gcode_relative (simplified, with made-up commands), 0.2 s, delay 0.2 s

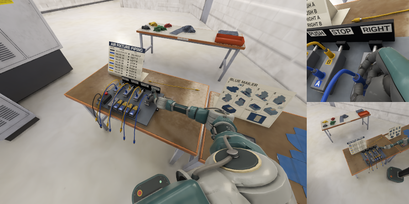R 658 -198 919, 50 64 -59, 69 -70 -18, 0, tips 16 36 104, 19 58 108, 6 44 67, -10 40 60, -20 36 57. Base. Head -23 50. Camera 119 -32 1563, 59 -25 -77, -39 -92 0

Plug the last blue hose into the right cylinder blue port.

G91 G1 X-0.1 Y0.0 Z-1.7 A0.0 B0.0 C0.0 S0.3
